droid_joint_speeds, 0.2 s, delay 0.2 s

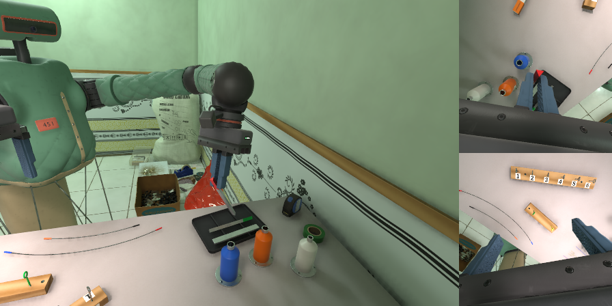R joints -10 121 19 120 120 -80 36, 588 -437 286, 0 0 -100, 0 -100 0, 110. L joints 102 7 -91 67 109 -81 -50, 886 -203 240, -1 -27 -96, -94 33 -8, 9. Torso joints 536. Camera 1034 -612 499, -27 88 -40, 95 32 6

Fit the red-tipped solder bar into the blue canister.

[0.00, 0.00, 0.00, 0.00, 0.00, 0.00, 0.00, 0.00, -0.18, 0.01, 0.26, -0.19, 0.19, 0.16, -0.04, 1.00, 0.000]
